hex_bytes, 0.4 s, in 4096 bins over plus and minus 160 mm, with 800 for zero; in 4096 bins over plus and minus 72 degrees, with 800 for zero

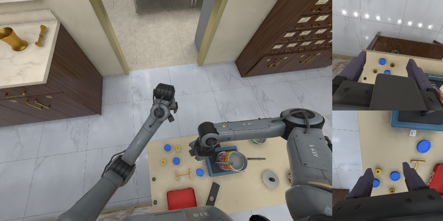R 164 763 45, 0 100 0, 39 0 -92, 66. L -5 652 248, 0 100 0, 99 0 11, 94. Base. Camera 913, 0 93 36, 100 0 0

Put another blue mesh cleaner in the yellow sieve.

416857B8F7FF8037F44CC800800800800800800000800800800
